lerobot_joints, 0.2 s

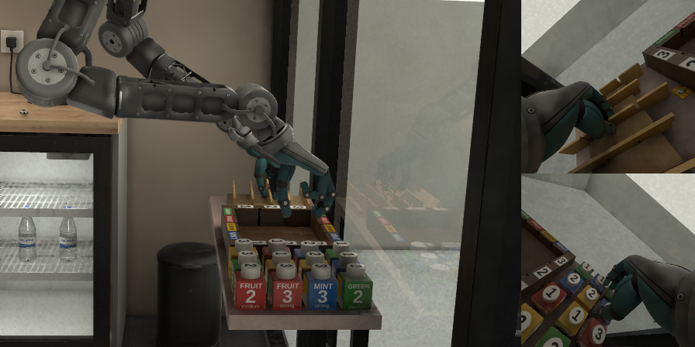R joints -31 22 3 119 22 -50 -3, 358 -303 166, 0 0 -100, 99 17 0, 42, tips 15 18 124, 24 75 125, 6 76 125, -10 40 66. L joints -17 38 -24 94 2 -31 40, 369 308 41, -1 1 -100, -100 5 1, 11, tips 15 -34 125, 24 -59 126, 7 -60 126, -10 -41 66. Torso joints 610. Base. Camera 116 -1829 582, 10 97 -22, 99 -10 4
{"right_j1.pos": -31.4, "right_j2.pos": 21.7, "right_j3.pos": 3.4, "right_j4.pos": 118.7, "right_j5.pos": 22.2, "right_j6.pos": -49.7, "right_j7.pos": -3.0, "right_grip.pos": 44, "right_thumb_x.pos": 14.8, "right_thumb_y.pos": 18.0, "right_thumb_z.pos": 124.4, "right_index_x.pos": 23.8, "right_index_y.pos": 75.1, "right_index_z.pos": 125.4, "right_middle_x.pos": 6.4, "right_middle_y.pos": 75.6, "right_middle_z.pos": 125.2, "right_ring_x.pos": -10.0, "right_ring_y.pos": 40.1, "right_ring_z.pos": 66.1, "left_j1.pos": -17.3, "left_j2.pos": 38.1, "left_j3.pos": -24.5, "left_j4.pos": 94.0, "left_j5.pos": 2.0, "left_j6.pos": -30.6, "left_j7.pos": 39.9, "left_grip.pos": 11, "left_thumb_x.pos": 15.1, "left_thumb_y.pos": -33.8, "left_thumb_z.pos": 124.5, "left_index_x.pos": 23.7, "left_index_y.pos": -59.4, "left_index_z.pos": 126.0, "left_middle_x.pos": 6.5, "left_middle_y.pos": -60.2, "left_middle_z.pos": 125.6, "left_ring_x.pos": -10.1, "left_ring_y.pos": -40.6, "left_ring_z.pos": 66.0, "t1.pos": 609.6, "forward.pos": 0.0, "left.pos": 0.0, "turn_left.pos": 0.0}

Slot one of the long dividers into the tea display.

{"right_j1.pos": -31.3, "right_j2.pos": 21.7, "right_j3.pos": 3.4, "right_j4.pos": 118.5, "right_j5.pos": 22.2, "right_j6.pos": -49.6, "right_j7.pos": -3.0, "right_grip.pos": 44, "right_thumb_x.pos": 15.1, "right_thumb_y.pos": 18.6, "right_thumb_z.pos": 124.5, "right_index_x.pos": 23.8, "right_index_y.pos": 75.2, "right_index_z.pos": 125.4, "right_middle_x.pos": 6.0, "right_middle_y.pos": 75.4, "right_middle_z.pos": 125.2, "right_ring_x.pos": -9.9, "right_ring_y.pos": 40.4, "right_ring_z.pos": 66.5, "left_j1.pos": -16.8, "left_j2.pos": 38.6, "left_j3.pos": -25.4, "left_j4.pos": 93.6, "left_j5.pos": 1.3, "left_j6.pos": -30.3, "left_j7.pos": 41.3, "left_grip.pos": 1, "left_thumb_x.pos": 15.1, "left_thumb_y.pos": -38.8, "left_thumb_z.pos": 124.5, "left_index_x.pos": 23.7, "left_index_y.pos": -52.4, "left_index_z.pos": 126.0, "left_middle_x.pos": 6.5, "left_middle_y.pos": -54.2, "left_middle_z.pos": 125.6, "left_ring_x.pos": -10.1, "left_ring_y.pos": -40.6, "left_ring_z.pos": 66.1, "t1.pos": 610.5, "forward.pos": 0.0, "left.pos": 0.1, "turn_left.pos": 0.0}
